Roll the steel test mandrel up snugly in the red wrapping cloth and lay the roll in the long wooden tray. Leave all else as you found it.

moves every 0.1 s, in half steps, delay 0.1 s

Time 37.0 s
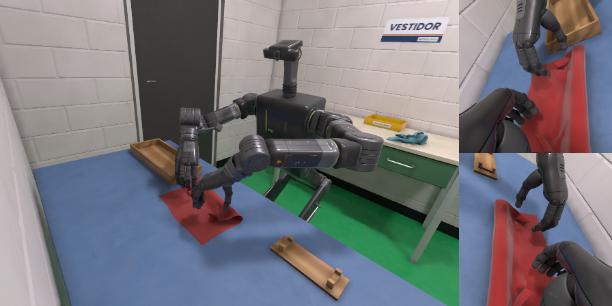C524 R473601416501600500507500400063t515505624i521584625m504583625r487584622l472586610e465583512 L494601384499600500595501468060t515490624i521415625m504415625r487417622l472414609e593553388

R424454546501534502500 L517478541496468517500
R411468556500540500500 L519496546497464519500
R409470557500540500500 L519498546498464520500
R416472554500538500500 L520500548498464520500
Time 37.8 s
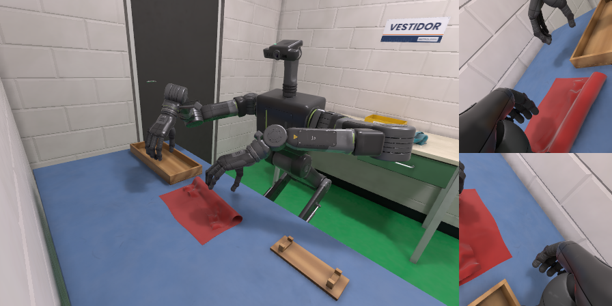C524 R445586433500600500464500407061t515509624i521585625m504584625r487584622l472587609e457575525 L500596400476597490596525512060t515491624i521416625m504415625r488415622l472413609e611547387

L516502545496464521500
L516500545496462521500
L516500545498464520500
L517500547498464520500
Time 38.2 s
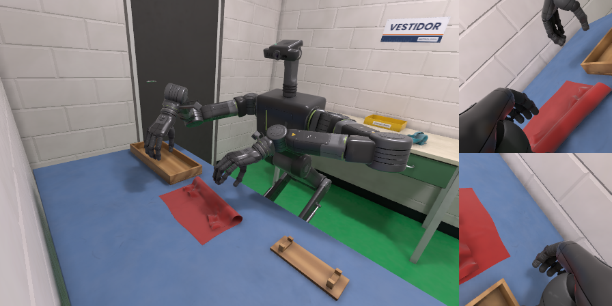C524 R445587433499600500464500407061t515509624i521585625m504584625r487584622l472587609e457575525 L504597408466592480585539535060t515491624i521416625m504415625r488415622l472413609e610553386

L516502543497466519500e434522503
L510502530496478512500
L503500514498490505500
L501500502500498500500
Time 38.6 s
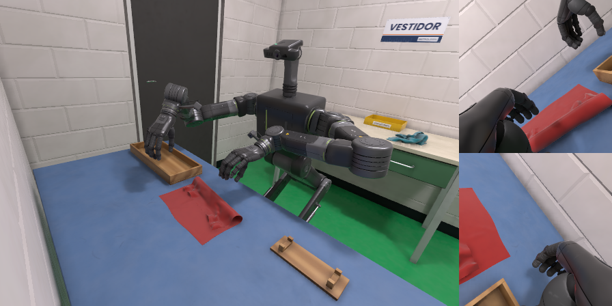C524 R445586433499600500464499407061t515509624i521585625m504584625r487584622l472587609e458575525 L506597416459586471570550551060t515491624i521416625m504415625r488415622l472413609e599558387

hold
hold
hold
hold
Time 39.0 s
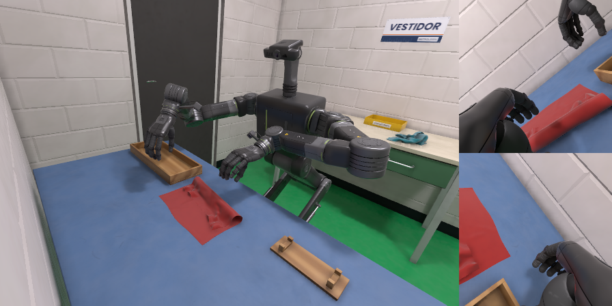C524 R445587433499600500464500407061t515509624i521585625m504584625r487584622l472587609e458575525 L506597416459586470569550551060t515491624i521416625m504415625r488415622l472413609e599558387

L503498501
hold
hold
hold
Lt504498501i501496500
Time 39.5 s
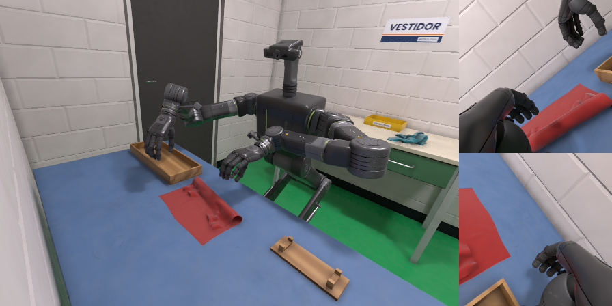C524 R445587433499600500464500407061t515509624i521585625m504584625r487584622l472587609e458575525 L507597416460586470570550551060t515491624i521416625m504415625r488415622l472413609e599558387

Lt529483499i502481497m499489502r499496500l500499500
Lt550459487i503461488m499464498r499485499l497492498
Lt549437469i504453478m500445486r497464493l493480491
Lt520429456i504463477m501451481r496449479l490473483
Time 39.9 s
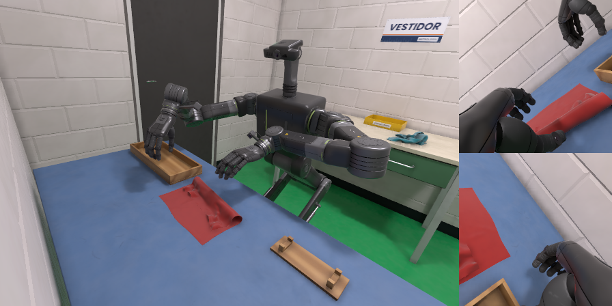C524 R445587433499600500464500407061t515509624i521585625m504584625r487584622l472587609e458575525 L507597416460587470570550551062t556465619i523387619m504391626r487405621l471408608e599558387

Lt490443462m501472483r496459478l491475481
Lt484468477i501492492m500489491
Li501496496m500493492r499492493
Lt494496498l499497496
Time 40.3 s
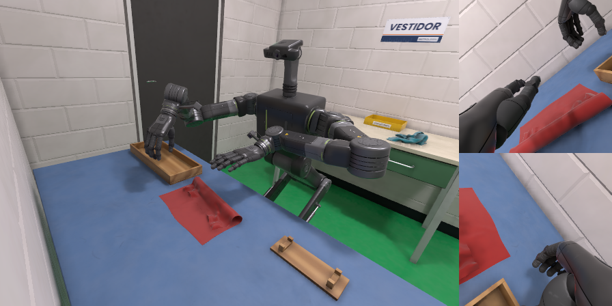C524 R445587433499600500464500407061t515509624i521585625m504584625r487584622l472587609e458575525 L507597416460586470570550551029t560399576i526358599m504351606r483357599l461380588e599558387

L500522500t496498500i500499499r500499499
L500566500t497499501m500499499
L500602500t499499500e492556501
R501498502 L502614499e492560506
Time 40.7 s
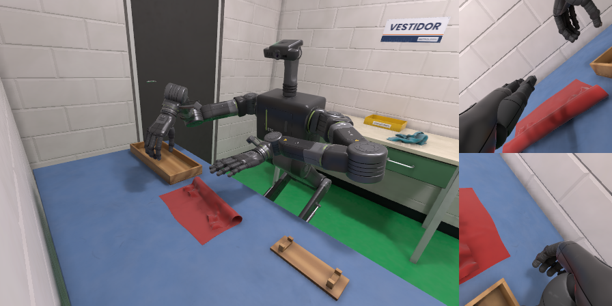C524 R445587433499600500464499407061t515509624i521585625m504584625r487584622l472587609e458575525 L506606416460587470570550551030t556396575i527356597m504347602r482355598l460378585e599562387

L502598499t501500499e494554507
L502576504t497499500e496546506
L489548494t498499500e491524504
L467524477t501500500
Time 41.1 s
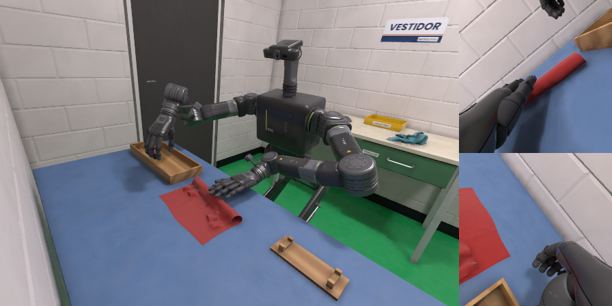C524 R445587433499600500464500407061t515509624i521585625m504584625r487584622l472587609e457575525 L506624416460587470570550551029t555396574i527356597m504347602r482355598l460378585e597573388

L449506460t501500500
L440500455t502501500
L438496454e473488503
L440494453e471484503
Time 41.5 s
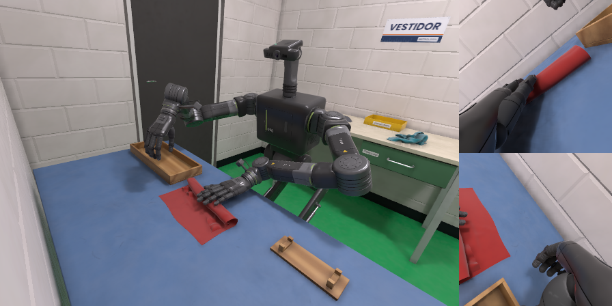C524 R445586433499600500464499407061t515509624i521585625m504584625r487584622l472587609e457575525 L496626408459586470569551551029t557396573i527356597m504347602r482355598l460377584e594573389

L437494452e467486505
L440496453t499501502e466492507
L438498454t498501503e464494508
L440500453e461496510
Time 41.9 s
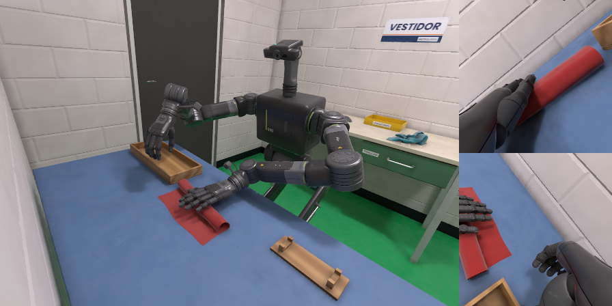C524 R445587433499600500464500407061t515509624i521585625m504584625r487584622l472587609e457575525 L483624399459586471569551551029t555395573i527356597m504347602r482355598l460377585e588571390

L440500453t499501503e460498512
L440500453e458500513
L438500454t500501502e455500516
L440502453t501501501e454502519
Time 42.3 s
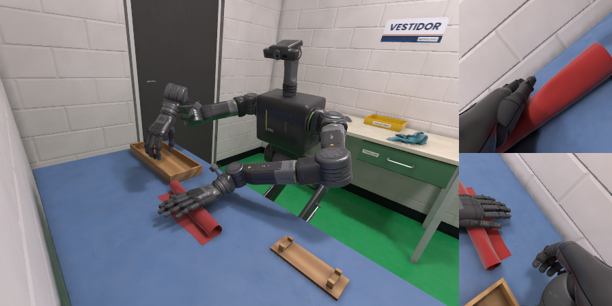C524 R445587433499600500464499407061t515509624i521585625m504584625r487584622l472587609e457575525 L470624389459587471570550552030t554396576i527356597m504347602r482355598l460377585e580569392

L446502459t501501500
L458502467t502500499
L469504476
L473504481
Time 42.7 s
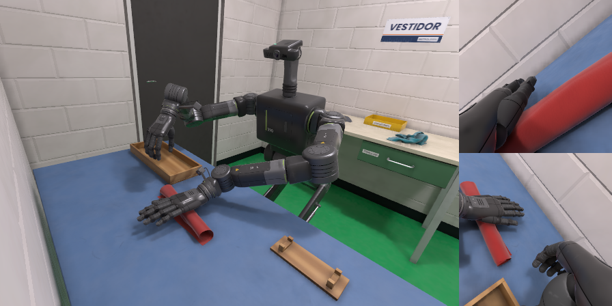C524 R445587433499600500464500407061t515509624i521585625m504584625r487584622l472587609e457575525 L460623381460587471570549552030t556397575i527356597m504347602r482355598l460377585e572569395

L479504485
L488504492t501500499
L497500499
L501492502t500500499
